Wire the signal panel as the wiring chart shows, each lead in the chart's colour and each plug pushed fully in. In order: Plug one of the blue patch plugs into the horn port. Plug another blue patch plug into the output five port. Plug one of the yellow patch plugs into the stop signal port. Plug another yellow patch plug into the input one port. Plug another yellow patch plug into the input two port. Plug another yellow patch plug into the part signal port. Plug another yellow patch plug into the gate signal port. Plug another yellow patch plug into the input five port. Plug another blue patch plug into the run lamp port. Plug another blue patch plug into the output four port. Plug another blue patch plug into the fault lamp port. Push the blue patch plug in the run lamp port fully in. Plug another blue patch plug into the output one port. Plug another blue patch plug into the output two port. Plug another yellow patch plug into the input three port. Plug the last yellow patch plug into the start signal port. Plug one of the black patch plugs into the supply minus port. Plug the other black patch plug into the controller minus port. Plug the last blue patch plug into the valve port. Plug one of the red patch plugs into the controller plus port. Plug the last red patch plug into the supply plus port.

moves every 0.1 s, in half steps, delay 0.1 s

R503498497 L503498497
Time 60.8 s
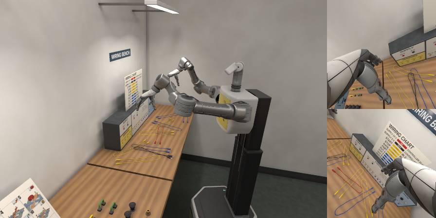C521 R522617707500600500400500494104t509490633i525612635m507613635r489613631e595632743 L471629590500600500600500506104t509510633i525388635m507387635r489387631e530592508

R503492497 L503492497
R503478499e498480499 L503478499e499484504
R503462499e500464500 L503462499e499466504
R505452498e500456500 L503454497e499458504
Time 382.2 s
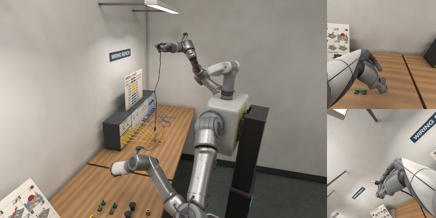C521 R492523584449505414414500551000t518539622i519562624m507548568r489547561e580587659 L443682483496580560600500507012t517469622i518429623m507454580r489457571e529662390

hold
hold
hold
hold
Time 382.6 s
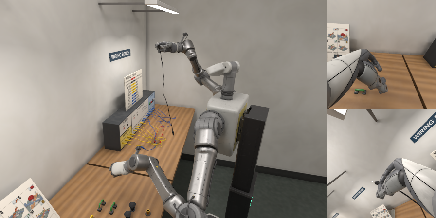C521 R492523584449505414414500551000t518539622i519562624m507548568r489547561e580587659 L443682483496580560600500507012t517469622i518429623m507454580r489457571e529662390

hold
Rt500505498i501495498
hold
hold
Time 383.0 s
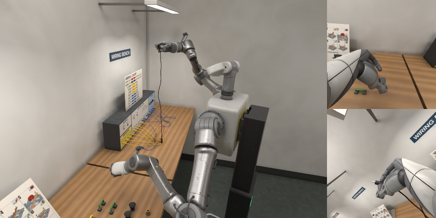C521 R492523584449505414414500551000t518539622i519562624m507548568r489547561e580587659 L443682483496580560600500507012t517469622i518429623m507454580r489457571e529662390

hold
hold
hold
hold
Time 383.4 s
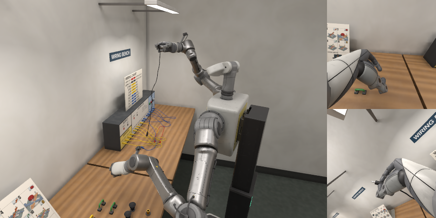C521 R492523584449505414414500551000t518539622i519562624m507548568r489547561e580587659 L443682483496580560600500507012t517469622i518429623m507454580r489457571e529662390

hold
hold
hold
hold
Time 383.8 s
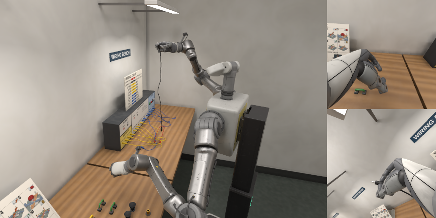C521 R492523584449505414414500551000t518539622i519562624m507548568r489547561e580587659 L443682483496580560600500507012t517469622i518429623m507454580r489457571e529662390

hold
hold
hold
hold
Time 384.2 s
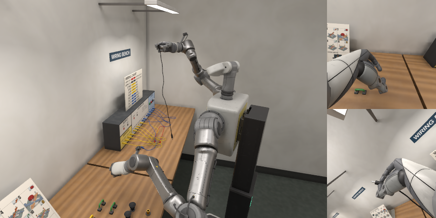C521 R492523584449505414414500551000t518539622i519562624m507548568r489547561e580587659 L443682483496580560600500507012t517469622i518429623m507454580r489457571e529662390

hold
hold
hold
hold
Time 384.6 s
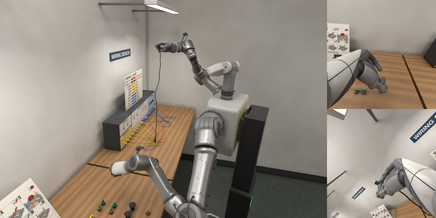C521 R492523584449505414414500551000t518539622i519562624m507548568r489547561e580587659 L443682483496580560600500507012t517469622i518429623m507454580r489457571e529662390

hold
hold
R487498482
R472498466
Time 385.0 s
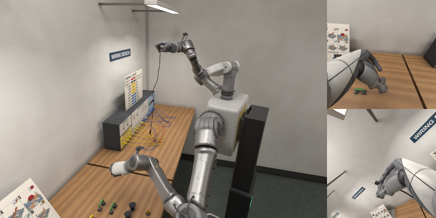C521 R491523583449505414414500551000t518539622i519562624m507548568r489547561e578587659 L443682483496580560600500507012t517469622i518429623m507454580r489457571e529662390

R464500459500504500500
R464500459500508500500
R466500460500512500500
R468500460500516500500
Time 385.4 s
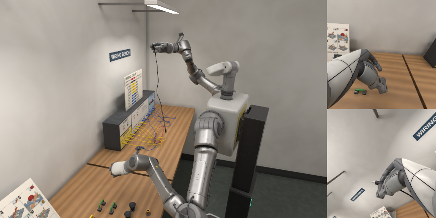C521 R482524574444506417417500556000t518539622i519562624m507548568r489547561e566585654 L443682483496580560600500507012t517469622i518429623m507454580r489457571e529662390

R470500461498520499500
R468504460498522499500e451476467
R468508460501520498500t500506498i501494497
R469512463501520498500t500505499i500495498
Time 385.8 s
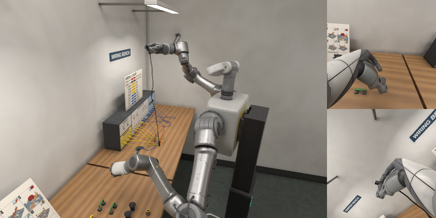C521 R473525566433506426426501568000t518540622i519562624m507548568r489547561e555579646 L443682483496580560600500507012t517469622i518429623m507454580r489457571e529662390

R473520464499520497500t500505498
R474526467499520497500t500505498i501495498
R477532470501520498500t500505498e449508460
R482542474501522498500t500505498e440530454
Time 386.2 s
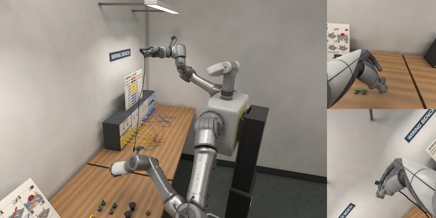C521 R466531559422507437437502578000t518540622i519562624m507548568r489547561e545578637 L443682483496580560600500507012t517469622i518429623m507454580r489457571e529662390

R488564481501528496500t500506498i501493497e431554444
R491586484502532494500t500508497i501492496m500500499e442550449
R498602489500530494500t501509497i502491496e463544467
R503608497500522494500t501510496i502490495e479550482
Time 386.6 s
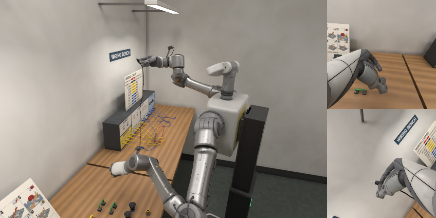C521 R463549556411511456456503590000t518540622i519562624m507548568r489547561e533588628 L442682483496580560600500507012t517469622i518429623m507454580r489457571e529662390

R506590500500512494500t501511496i502489495r500500499e485558488
R505566504500504494500t501511496e488566487 Le496500500
R504540508t501511496e491550495
R503518510501500498500t501509497i502491496
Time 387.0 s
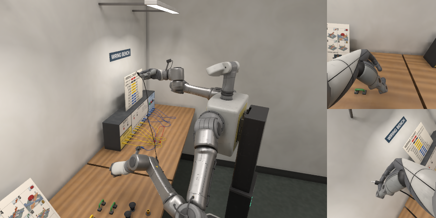C521 R463564557409514460461505592000t518540622i519562624m507548568r489547560e531600626 L443682483496580560600500507012t517469622i518429623m507454580r489457571e529662390

Rt500506498i501494497
Rt500505499i500495498
R506498502t500505499i500495498m500500501r500500501
Rt500505498
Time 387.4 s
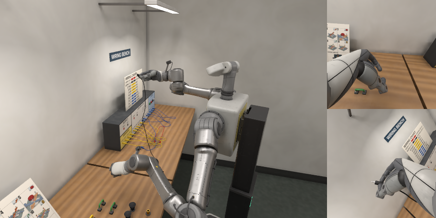C521 R463565557409515460461505592000t518539622i519562624m507548568r489547560e532601627 L443682483496580560600500507012t517469622i518429623m507454580r489457571e529661390

R504498501t500505498
hold
hold
R504496501
